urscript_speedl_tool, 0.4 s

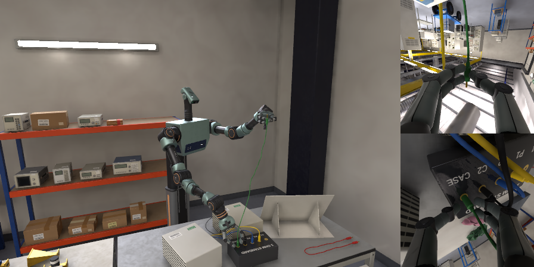R 176 822 1138, 46 84 -28, 89 -42 18, 25, tips 0 -22 146, 12 20 147, -12 20 147. L 351 187 1261, -22 9 -97, 98 0 -22, 5, tips 0 12 145, 12 -11 146, -12 -11 146. Base. Camera 939, 0 19 98, 100 2 0

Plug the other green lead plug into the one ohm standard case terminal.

speedl(in_tool([0.000, 0.015, -0.030, 0.00, 0.00, 0.00]), a=5) # right
rq_move(204) # right
set_thumb([0.000, 0.000, 0.000]) # right
set_index([0.000, 0.000, 0.000]) # right
set_middle([0.000, 0.000, 0.000]) # right
speedl(in_tool([0.073, 0.030, -0.068, -0.20, 0.45, -0.19]), a=5) # left
rq_move(255) # left
set_thumb([0.000, 0.000, 0.000]) # left
set_index([0.000, 0.000, 0.000]) # left
set_middle([0.000, 0.000, 0.000]) # left
set_base([0.000, 0.000, 0.000])
